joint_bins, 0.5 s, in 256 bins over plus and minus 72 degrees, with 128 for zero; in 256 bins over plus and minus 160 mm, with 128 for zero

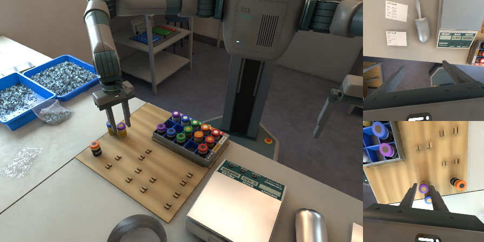R joints 100 54 -111 96 -86 76 -18, 620 -379 62, 0 0 -100, 85 -53 0, 44. L joints 106 49 -93 98 -78 97 -130, 608 309 237, 0 0 -100, 0 -100 0, 128. Torso joints 598. Base. Camera 1166 76 689, -69 -27 -67, -36 93 0

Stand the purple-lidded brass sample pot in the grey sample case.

133 128 130 130 131 134 130 42 128 128 128 128 128 128 128 255 128 128 128 128
